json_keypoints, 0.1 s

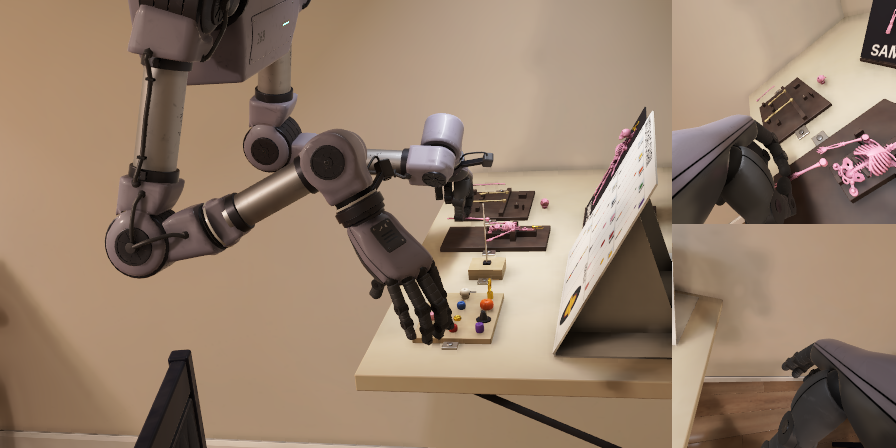R 326 -305 162, -8 23 -97, 84 -50 -19, 96, tips 15 -12 123, 26 105 124, 5 106 125, -16 106 122, -40 102 103. L 283 412 37, -2 1 -100, 3 -100 -1, 0, tips 16 -36 109, 21 -51 110, 5 -45 63, -12 -43 56, -28 -40 51. Base. Camera 626 -1579 724, -28 91 -32, 96 25 -11
{"right": {"points": [336.2, -332.4, 278.6, 277.3, -275.7, 173.3, 375.0, -334.3, 151.1], "thumb": [15.0, -12.1, 123.1], "index": [25.9, 105.5, 124.4], "middle": [5.0, 106.4, 125.3], "ring": [-16.1, 106.2, 121.7], "little": [-39.7, 102.0, 103.2]}, "left": {"points": [285.1, 410.8, 157.3, 283.4, 401.6, 37.2, 282.8, 421.6, 37.4], "thumb": [15.5, -36.5, 108.6], "index": [21.2, -51.3, 109.7], "middle": [5.0, -44.8, 62.5], "ring": [-11.8, -43.3, 55.9], "little": [-27.7, -40.0, 50.8]}, "base": [0.0, 0.0, 0.000]}

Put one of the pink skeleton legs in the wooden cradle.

{"right": {"thumb": [15.0, -12.0, 123.1], "index": [25.9, 105.4, 124.4], "ring": [-16.1, 106.2, 121.8]}, "left": {"points": [290.8, 407.4, 154.3, 288.8, 398.7, 34.2, 288.3, 418.7, 34.4], "thumb": [16.6, -42.5, 106.0], "index": [21.3, -45.6, 106.3], "middle": [5.0, -44.8, 62.4], "ring": [-11.7, -43.4, 55.9], "little": [-27.5, -40.1, 50.7]}, "base": [-0.1, -0.1, 0.000]}
